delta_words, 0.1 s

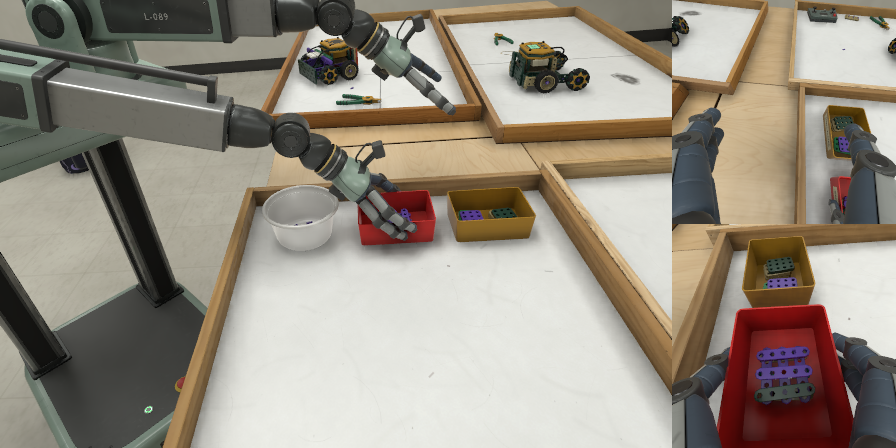R 83 482 699, 74 67 -2, -3 0 -100, 94, tips 0 -57 145, 12 54 147, -12 53 146. L 172 327 864, 76 65 2, 3 0 -100, 126, tips 0 75 145, 12 -74 146, -12 -74 147. Camera 524, -5 58 81, 100 8 0

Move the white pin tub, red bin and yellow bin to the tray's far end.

R down 5 away 1 tipaway 0 close 15t500505501i500496500m500496500 L right 0t500500500i500500500m500500500
